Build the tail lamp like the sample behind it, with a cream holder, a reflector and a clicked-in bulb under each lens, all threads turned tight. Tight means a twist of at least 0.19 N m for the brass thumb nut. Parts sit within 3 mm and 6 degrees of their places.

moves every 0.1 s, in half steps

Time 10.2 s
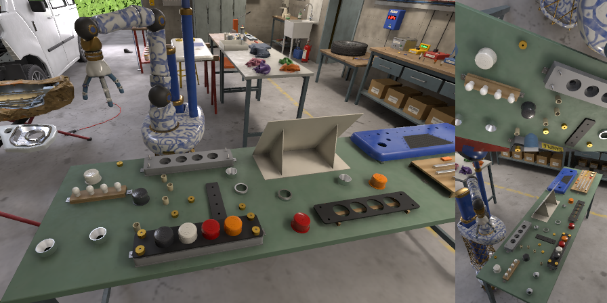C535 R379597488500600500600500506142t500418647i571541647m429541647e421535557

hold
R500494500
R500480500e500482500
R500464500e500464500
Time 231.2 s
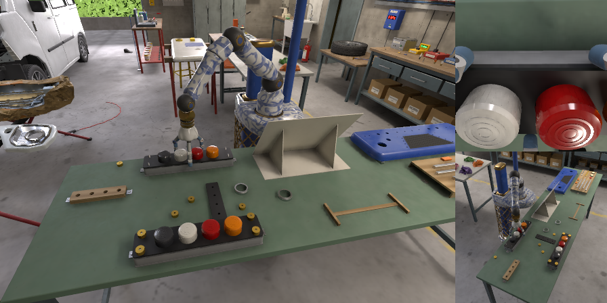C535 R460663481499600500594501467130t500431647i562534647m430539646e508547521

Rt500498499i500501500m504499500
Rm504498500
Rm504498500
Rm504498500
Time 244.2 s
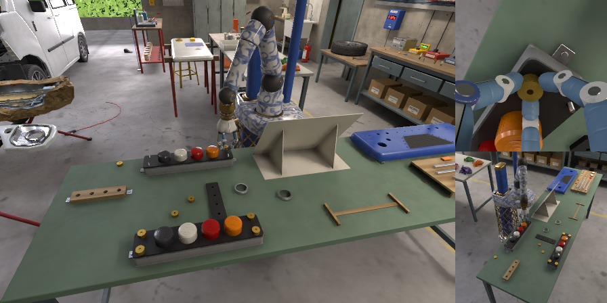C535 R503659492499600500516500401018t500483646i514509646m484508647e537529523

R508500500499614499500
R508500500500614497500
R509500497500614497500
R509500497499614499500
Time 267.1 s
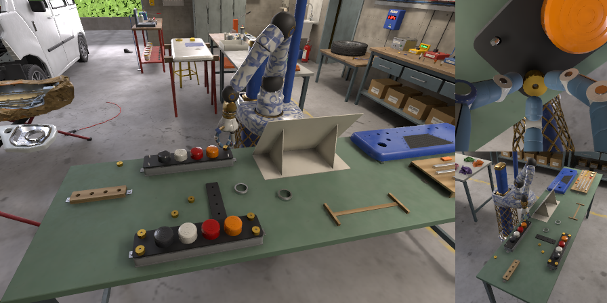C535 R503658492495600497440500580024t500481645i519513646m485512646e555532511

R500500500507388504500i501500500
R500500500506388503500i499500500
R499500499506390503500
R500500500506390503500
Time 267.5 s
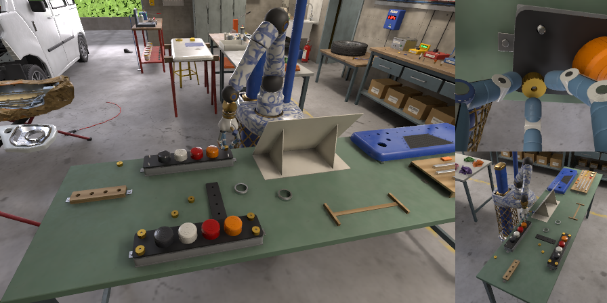C535 R503658492495600497401496511026t500481645i519513646m483512647e550530516

R500500500506390503500
R499500499506390503500m502501499
R499500499506390506500
R500500500506390506500m502501499
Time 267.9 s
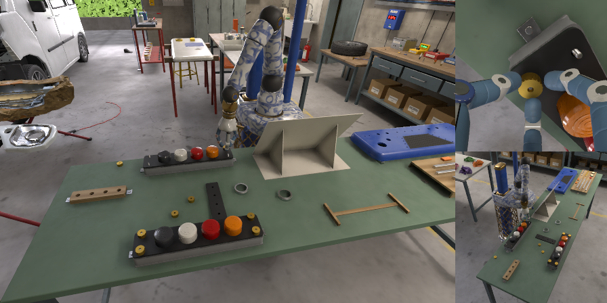C535 R503658492494600497424494435025t500481645i518513646m483513646e545528520

R501500501507388504500m503501500
R500500500507388501500m501500500
R500500500506390503500
R500500500507390504500
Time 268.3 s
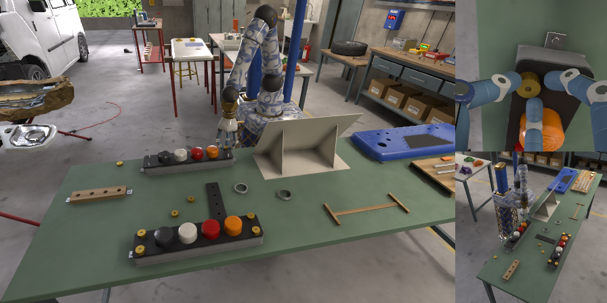C535 R503658492495600496495496400025t500480645i518513646m485513646e540527525

R500500500507390504500m499500500
R500500500507390504500
R500498500506390503500
R500500500506390503500
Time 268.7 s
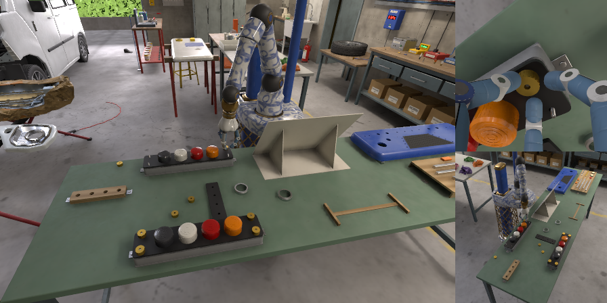C535 R503658492495600497570501428026t500480645i518513646m484513646e536527528

R500500500507390504500
R500500500507390504500
R500500500506390503500
R500502500506388503500
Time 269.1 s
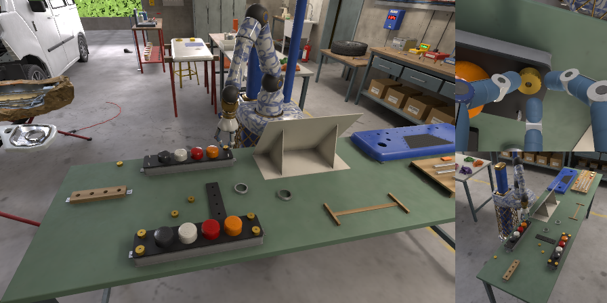C535 R503658492495600497600505502026t500480645i518513646m484513646e532527532

R500500500507388504500e486502511
R500500500507390504500
R500504500506390503500
R499508501506398503500t500500501i500498500m500496500e466508520
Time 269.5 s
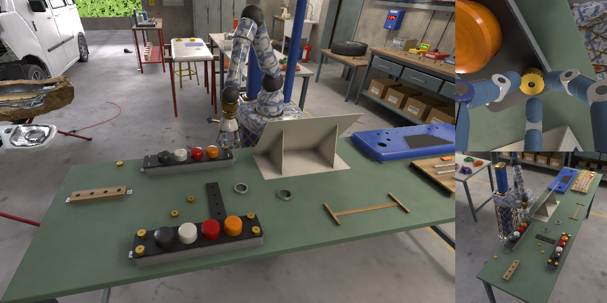C535 R503659492495600497567506574026t500480645i518513646m484513646e527528534

R500508500503434503500t500502501i498497500m502495500e472508517
Rt500497501e483506508
R501502501i501500500m503497500
Rt500498500i501500500m503498500
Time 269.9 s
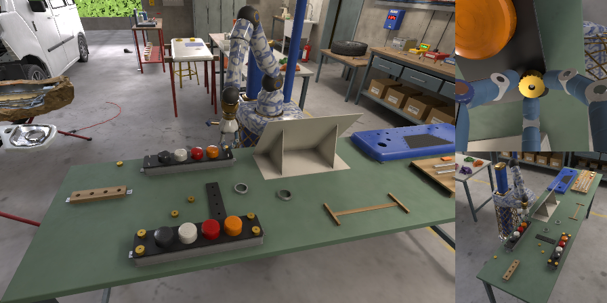C535 R503659492495600496552506585024t500478647i519511646m486508646e523529537

R500502500500500500500m504498500
Rm504498500
Rt500502499i497498499m502499499
Rt500507498i492495497m507496496
Rt500510496i487492494m512493493
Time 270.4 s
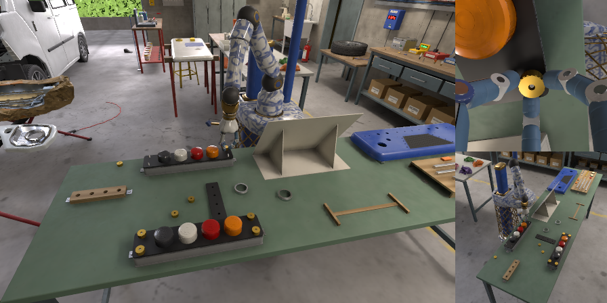C535 R503660492495600496551506586020t500480646i517511646m488507646e523529537

Rt500506498i492495496m508495495
Rm508495495
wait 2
R500498500497548497500
R500498500494596497500
R500498500493616496500
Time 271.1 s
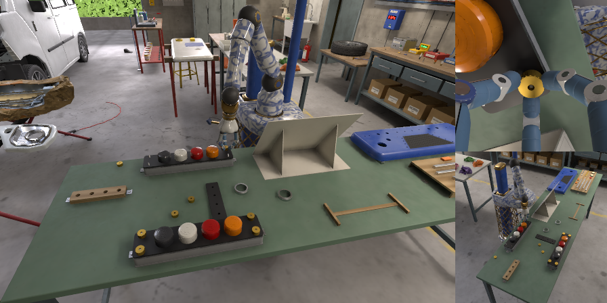C535 R503660492495600496577506564019t500480646i517510646m488507646e525529535

R500498500493618496500t500507497i491495496m510494495
R499498501493618496500t500509496i489495495m511493494
R501498501493618496500m512493493
R503498503494618494500t500510496
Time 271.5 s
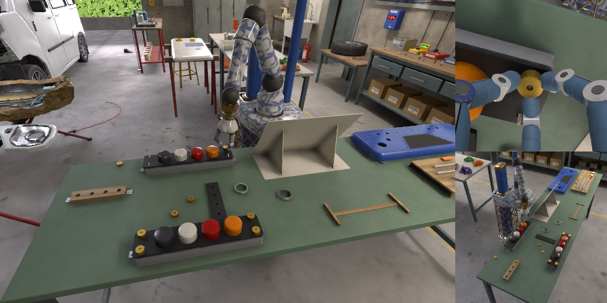C535 R503660492495600496598505482018t500480646i516509645m488507646e530528531

R503498503494618494500
R503498503494618494500i492496496m512492492
R504498504493618496500
R506498503493618496500
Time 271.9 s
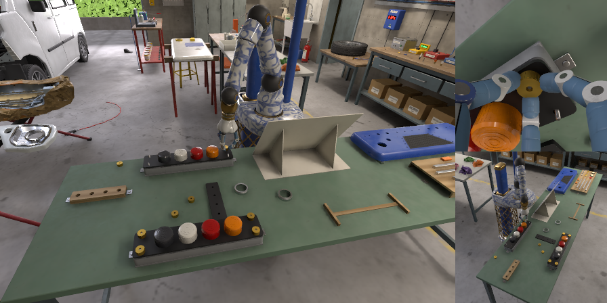C535 R503660492495600496550499413018t500480646i514509645m487507646e534528527

R506498503494620494500
R507498501494618494500
R507498501494618494500
R507498501493618496500
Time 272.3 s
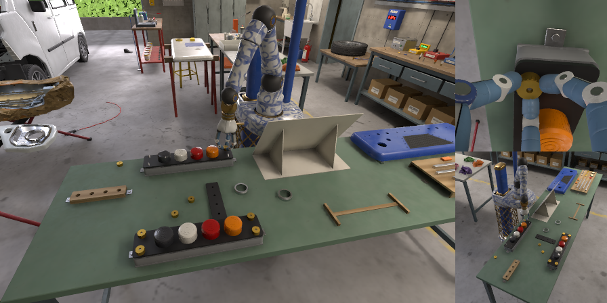C535 R502660492495600497466495406018t500481646i513510645m486508647e539528523

R508498500493618496500t499508496i495494497
R508498500493618496500
R507498499493618496500
R507498499493618496500
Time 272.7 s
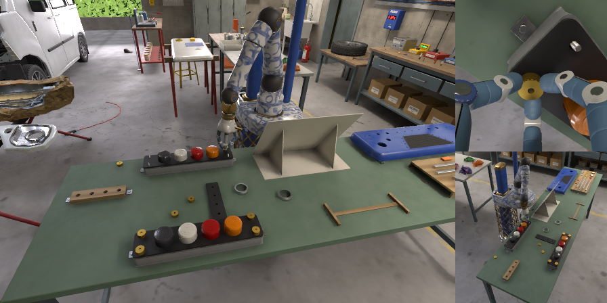C535 R502660492495600497406494466018t500483645i514510645m487511647e544529519

R509498497492618494500t499506497i493495496m513487491
R507498496492618494500t499506497i492497496m512485491
R506498497494618494500
R507498496494618494500t499506497i492497496m511483491
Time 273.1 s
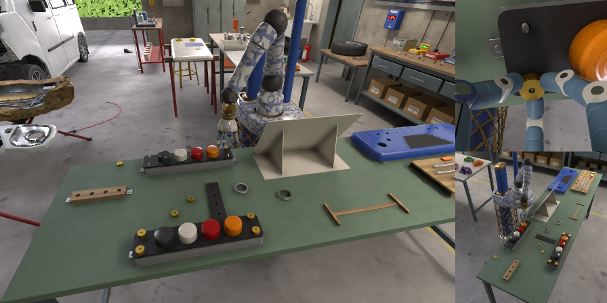C535 R503660492495600497413497550019t500483645i515510645m488512647e549531514

R507498496493618496500t499506497i492498496
R506498497493618496500t499506497i491499496
R506498497493610496500t499506497i490501496m509481491
R503500497496570499500t499504498i486502495
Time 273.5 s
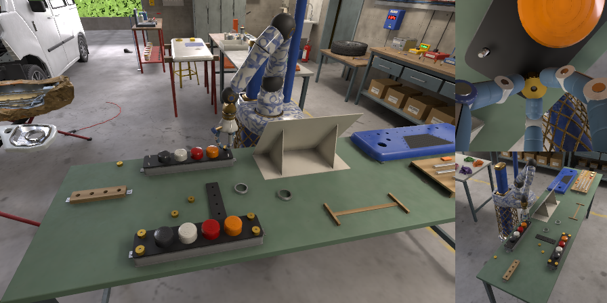C535 R503660492495600496479502598019t500484644i520506646m488511646e556534509

Ri485505496
R500500500500494500500
Ri490498496m509483491
Rt499506498i492496496m509484492
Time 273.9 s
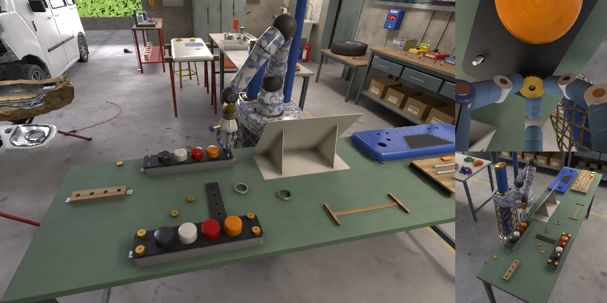C535 R503660493495600496487503599018t500483644i513514645m489510646e556534509

Rt499506498i494495497
hold
R501498496t500505498i495497498m508488494
R500494494t500502499i498499499m503496498
R496492493500492500500t500499500i500501500m499500500
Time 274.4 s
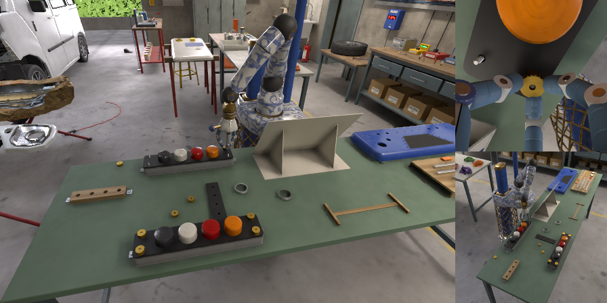C535 R503659492495600496487503599020t500483644i514514646m487511647e556534509

R497492494504454501500t500498500i501500500m499500500
R499496496506414503500
R499500499507392504500t500501500i501500500
R497500500507388504500t500501500m503499498
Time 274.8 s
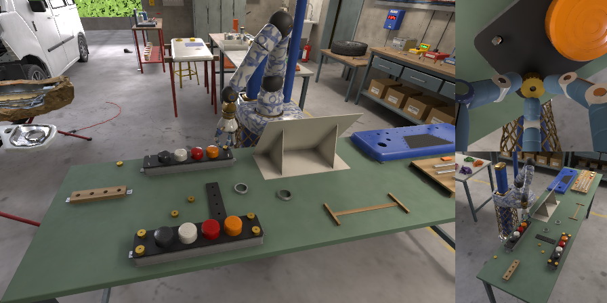C535 R503658492495600497432499573023t500482645i515514646m483510647e553532512

R499500499507388504500
R499500499506390503500m506501498
R499500499506388503500m507500498
R500500500507388504500m506499498
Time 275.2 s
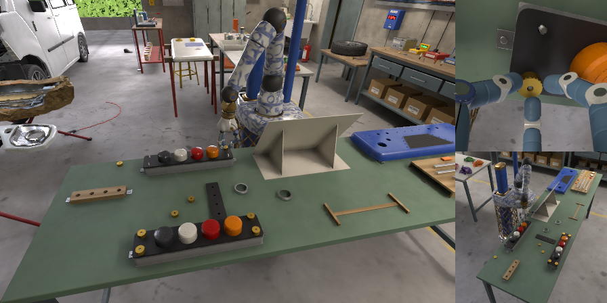C535 R502658492495600497400495502022t500482645i515514646m485512646e547529517

R501500499507388504500m507499497
R501500499506390503500
R500500500506390503500
R500502500507390504500
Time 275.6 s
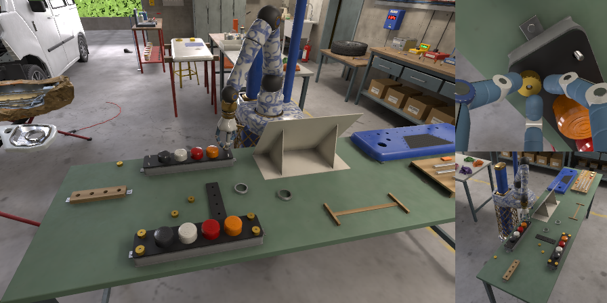C535 R503658492494600497431494428020t500482645i515514646m489511644e543528521

R500502500507390504500
R500500500507390504500m501499500
R500502500507390504500
R499502499507390504500m500500501
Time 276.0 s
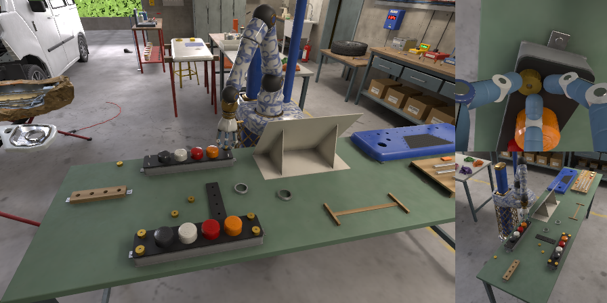C535 R503658492494600497504497400019t500481645i515514646m490510644e539527525

R499502499507390501500m499500501
R500502500507390501500t500501500m499501501
R500504500506390503500m498501501
R501508499504398504500t500497502i502495501m496499502
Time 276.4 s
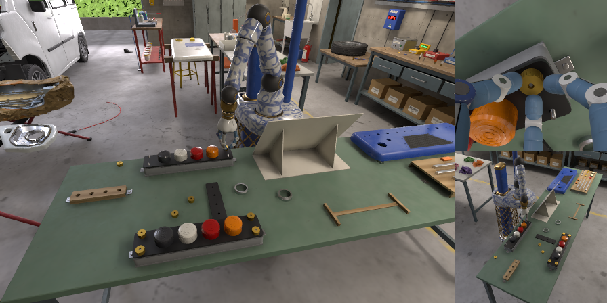C535 R502659492495600496575501434021t500481645i515514646m488510646e533528529

R501508499503436503500t500496502i500494501m497499501
R500506500501476501500i499495501
Rt500501500i500499500m500499500
Rt500509496i490494494m510493494
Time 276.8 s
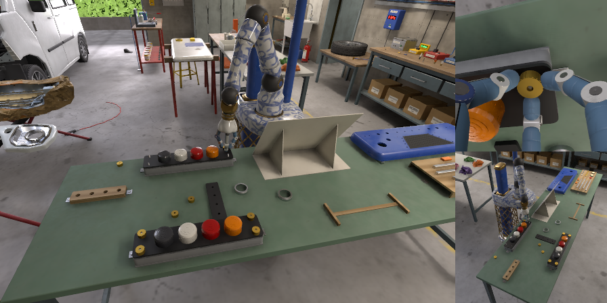C535 R503660492495600496586503450022t500479647i516510647m486509646e531528529

Rt500518492i479487487m521487487
Rt500518491i478486485m522487485
R500500500500502500500t500516492i480487487m519488487
R500498500500510500500
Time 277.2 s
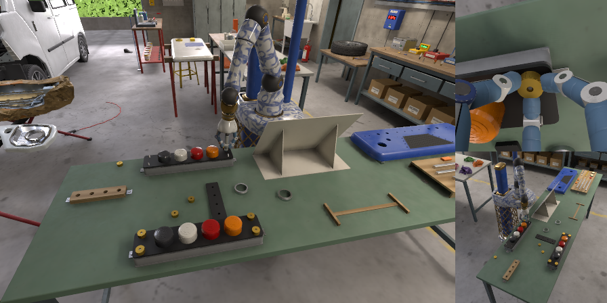C535 R503660492495600496586502448017t500481646i514509646m488507645e531528529

R500498500500518500500
R500498500499522499500m519488488
R499498501499524499500
R499498501499526499500t500519491i477487485m520486486
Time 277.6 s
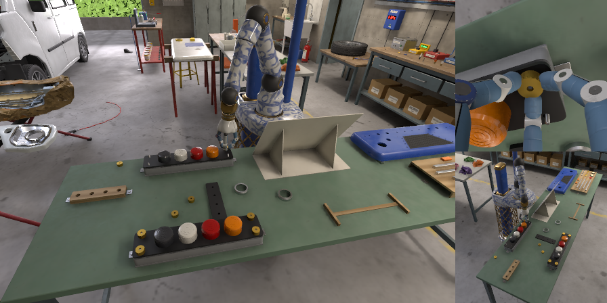C535 R502660491495600496576502435017t500481646i516508646m490509645e532528528

R500498503499524499500t500521489i473486482m522483483
R501498501497524500500t500523487i470485478m524481480
R501498501497524500500i469486478m523481480
R501498501499524499500m521480481
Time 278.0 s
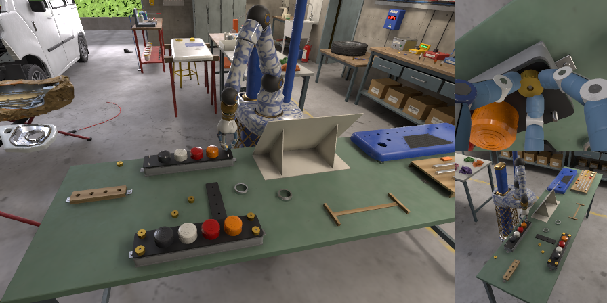C535 R502660491495600496564500423016t500481646i517506646m492510644e533528528

R503498503499524499500i468488479m520479481
R503498503500520500500
R503498503500514500500i467489478m520478481
R503498503500510500500
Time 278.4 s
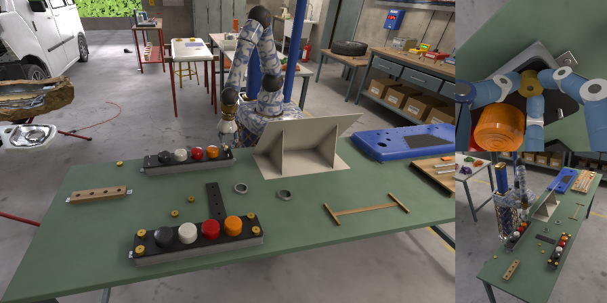C535 R502660491494600496555500416016t500481646i517506646m492510645e534528527

R503498503499508499500
R503498503499508499500t501523487i467490478m519476481
R500500500500500500500
Rt501523487i466491478
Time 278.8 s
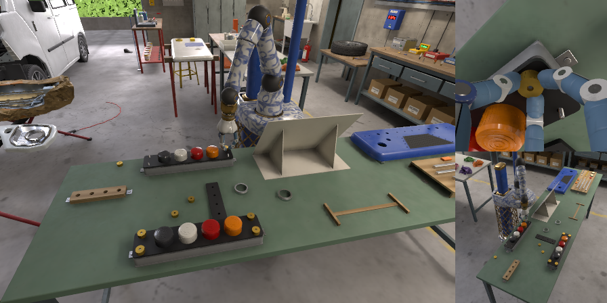C535 R502660491494600496554500416016t500481646i517506646m492510645e534528527

hold
Rt501523487i466491478m518475481
hold
R501498501t501521489i469489480m519478482
R501494501t500510496i485495493m508489494
R501486501t500499500i500500501m501500500
R501484501i501501500m499500500
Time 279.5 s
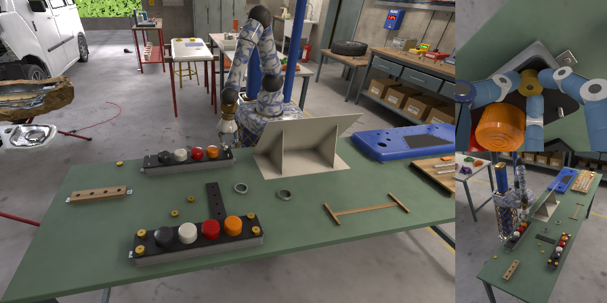C535 R502659491494600496554500416019t500480646i518506647m491511646e534528527

Rt500499499m499500499
Rt500499500i501501499m498501500
Ri502502500m494502500
Ri502503500m493501501
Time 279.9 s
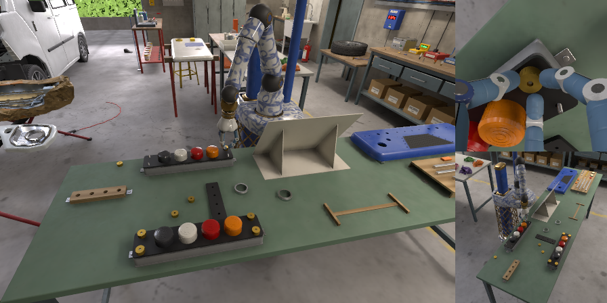C535 R502658492494600496553500415022t500479646i519508646m489511645e535527528

R500500500m493500501
Rt500499500i500502500m495500501
R500488500
R500472500t500498501i501502501m497501501
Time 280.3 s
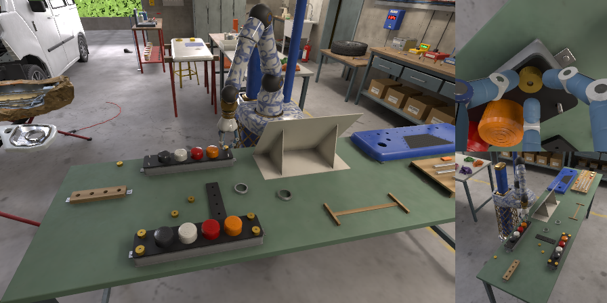C535 R502657492494600496553500415027t500478646i519510646m482511646e535527529

R503458486500498500500t500495501i505503501m494503501
R507450468500494500500t500495500
R516462439501490499500i503502500
R522482414501486499500
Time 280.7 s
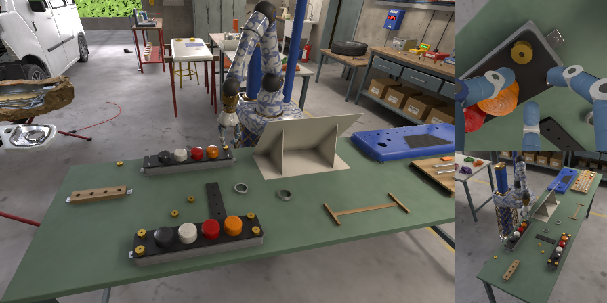C535 R504648485495600496557500418038t500473647i524513647m477514647e540525531

R523498398501484499500
R526502396501482499500
R528500397500482500500
R525500397500482500500
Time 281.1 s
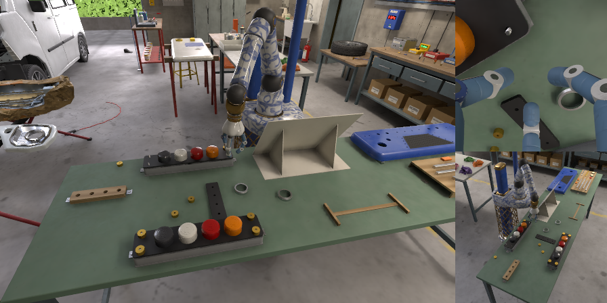C535 R509648463496600497567501425039t500472646i524513647m476514647e538530519

R528500397500482500500
R532500398500480500500
R542500403500480497500
R550500408500478497500
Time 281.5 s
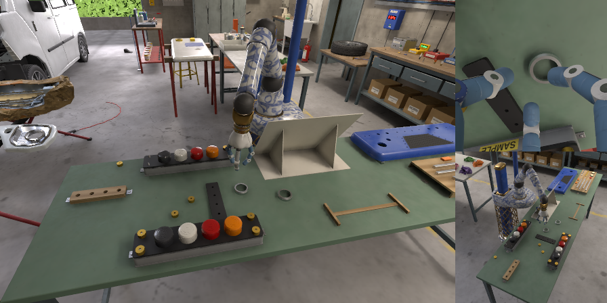C535 R516648442497600498576501436039t500472646i524513647m476514647e538539507

R564500420500478500500
R580500433500480500500
R592500448499482499500
R598500463499482499500
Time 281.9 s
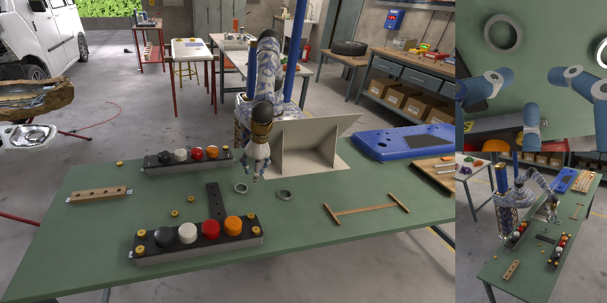C535 R532648427498600499585501448039t500472646i524513647m476514647e543545498

R602498475500482500500
R606500485501484499500
R602500489501482499500
R596500489500480497500
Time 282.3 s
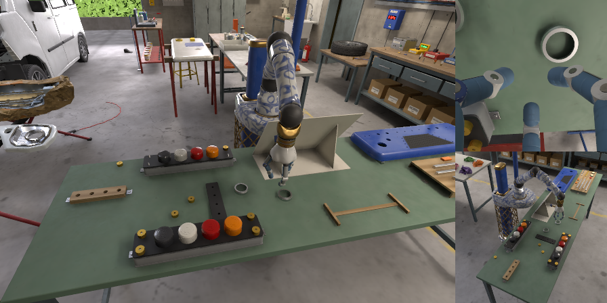C535 R554648423499600499591501459039t500472646i524513647m476514647e552547495

R588514492500484497500
R575534493501490499500
R550544496
R523540497
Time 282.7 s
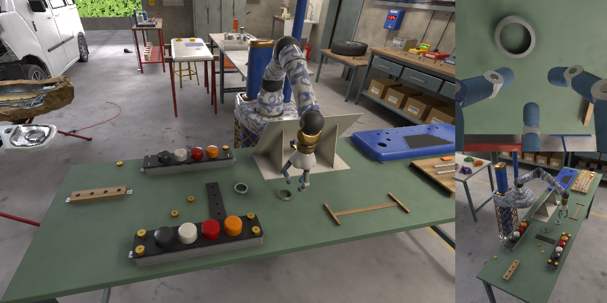C535 R570654421500600500594500467039t500472646i524513647m476514647e558551491

R504526499
R500510500499498499500
R500502500
hold
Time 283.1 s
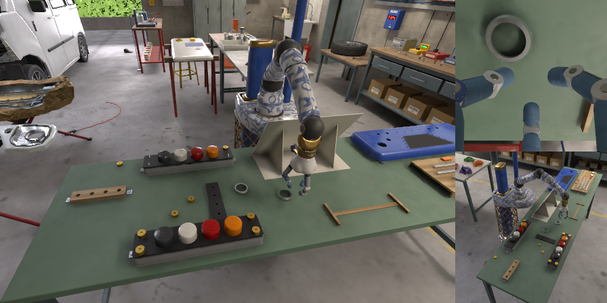C535 R571657421500600500595500468039t500472646i524513647m476514647e558552490

hold
B500498500
B499493500
B497487500
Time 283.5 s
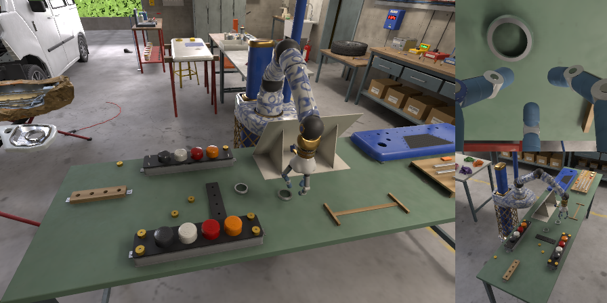C535 R570657421500600499595500468039t500472646i524513647m476514647e557552490

B496480499
B495474499
B494468499
B493463500
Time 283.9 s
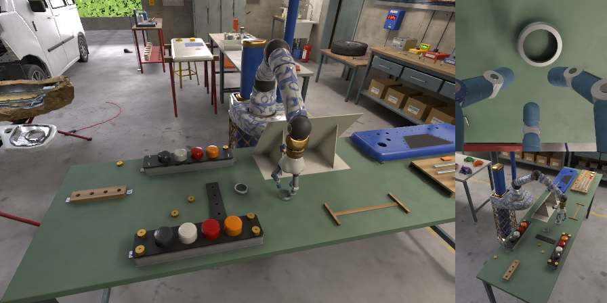C535 R558657421500600499595500468039t500472646i524513647m476514647e546552490

B492458500
B491454499
B490451499
B490448499
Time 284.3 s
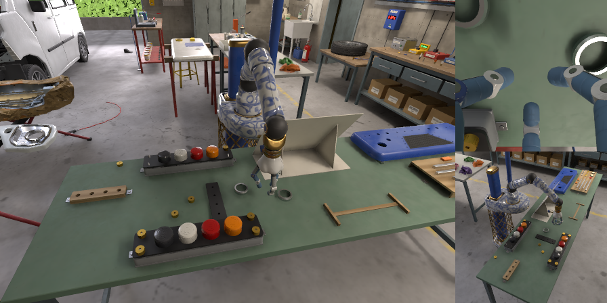C535 R539657421500600499595500467039t500472646i524513647m476514647e527552490

B490446499
B490445499
B489445499
B489445499
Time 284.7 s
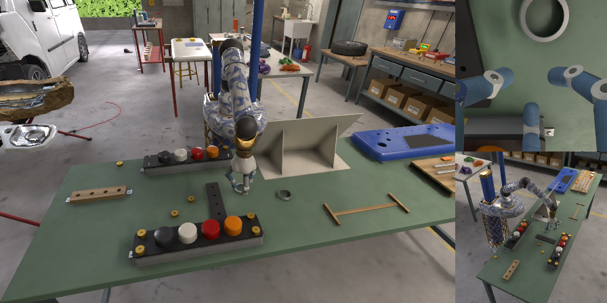C535 R515657420500600499594499467039t500472646i524513647m476514647e503552489

B489446499
B490448499
B491451499
B491454499
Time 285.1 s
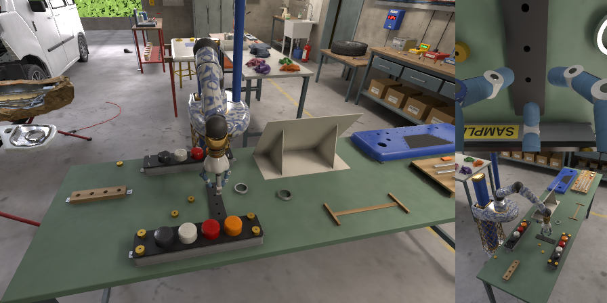C535 R491657420500600499594499467039t500472646i524513647m476514647e480552489

B492458499
B493463499
B494468500
B495474500
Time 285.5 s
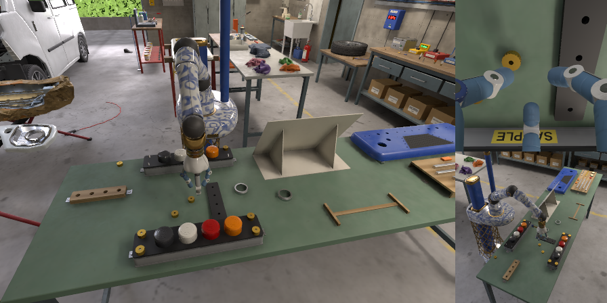C535 R475657420500600499594499467039t500472646i524513647m476514647e463552489

B496480500
B497486499
B498492500
hold
